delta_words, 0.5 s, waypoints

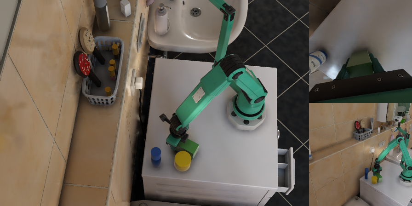R 80 1940 759, 0 100 0, 53 0 85, 50. Camera 1969, -1 90 44, 100 1 0

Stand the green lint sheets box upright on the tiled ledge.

R left 20 up 13 away 8 ccw 9 close 3
